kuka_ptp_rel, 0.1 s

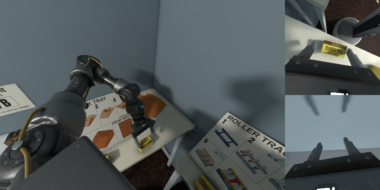R joints 99 -5 37 131 -2 -82 -50, 366 -494 786, 59 -40 70, 53 85 4, 70. L joints 101 52 -121 133 -46 1 -117, 363 215 67, -9 -41 -91, -98 22 -1, 98. Torso joints 747. Base. Head 38 38. Camera 119 53 607, 63 48 -61, 61 -79 0

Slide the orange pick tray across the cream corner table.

R: PTP_REL {A1 -0.56, A2 -0.34, A3 -2.28, A4 -0.57, A5 -2.44, A6 -1.65, A7 1.85}
L: PTP_REL {A1 0.40, A2 0.06, A3 0.49, A4 -0.82, A5 0.21, A6 -0.37, A7 3.36}
